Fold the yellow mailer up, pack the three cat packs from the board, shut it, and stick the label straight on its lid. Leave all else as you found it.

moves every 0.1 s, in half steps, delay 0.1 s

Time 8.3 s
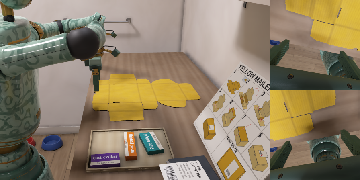C523 R460601499500600499506499400110e461540428 L452604592501600500507500400110e390565628

hold
B500503500
B500511501
L498500502 B499522501
B499532502
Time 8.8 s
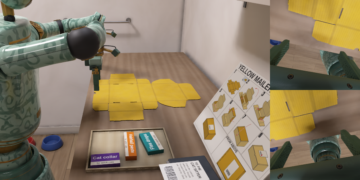C523 R459601502500600499507499400110e461540430 L451603595501600500507500400110e390565630

R497498505 B499540502
B498544502
B498546502
B499545502
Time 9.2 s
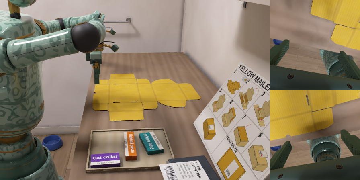C523 R457601521500600499507499400110e459540447 L449604614501600500508500400110e387565647

B499542502
B499535502
B499527502
B499517501
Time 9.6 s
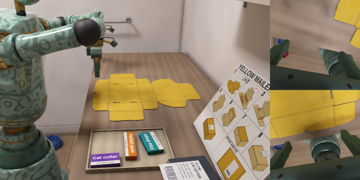C523 R455601540500600499508499400110e458540466 L446604633501600500509499400110e384565665

hold
hold
L503496491500500500480 B500500500
L519494477500502500500
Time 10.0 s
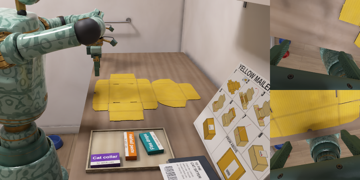C523 R455601542500600499508499400110e457540471 L446603635501600500509500400110e383565670

L538492458500502500461
L546490445502502500500
L546490443502502502481
L546490445
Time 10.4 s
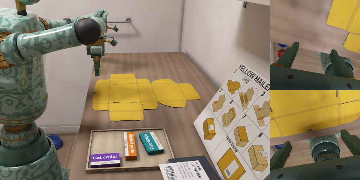C523 R455601542500600499508499400110e457540471 L454602625500600500507500400056e395568667

L543490449500502500500e563492472
L526492468e534490485
hold
hold
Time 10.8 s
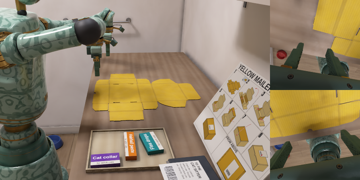C523 R455601542500600499508499400110e457540471 L461600617499600501506501400050e408567661

hold
hold
hold
hold
R496498501502502502500
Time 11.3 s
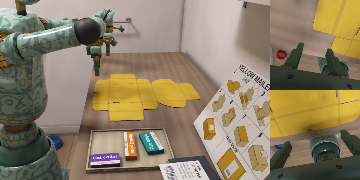C523 R455601542500600499508499400110e457540471 L461600617500600500506500400050e408567661

R490500503503506506500e500500500
R487500508505508509500e499498496
R481498511510512511500e501502490
R476496514513518516500e500502488
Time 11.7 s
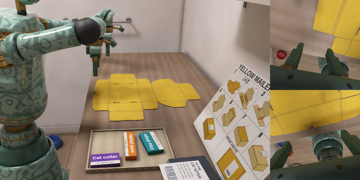C523 R453601544495600503503503400110e457540471 L461600617500600500506500400050e408567661

R472494516515522522500e500502486
R469490521516526526500e500502484
R463484526517532530500e499502482
R462476532519538536500e499504482
